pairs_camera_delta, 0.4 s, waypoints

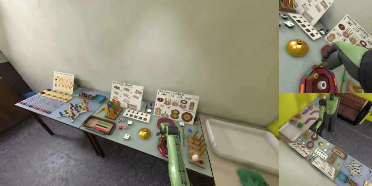R 186 328 764, 0 81 59, 4 -59 81, 1, tips 15 38 124, 24 52 125, 6 56 124, -10 43 56. Base. Camera 1610, 0 -82 -57

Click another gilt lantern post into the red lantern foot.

position x=+1 y=+1 z=+0 rotation rx=-1.2 ry=-0.1 rz=+0.2 grip=+1 thumb thumb_x=+0 thumb_y=-2 thumb_z=+0 index index_x=+0 index_y=+2 index_z=+0 middle middle_x=+0 middle_y=+2 middle_z=+0 ring ring_x=+0 ring_y=-1 ring_z=+1 | base forward=+0 left=+0 turn_left=+0.0
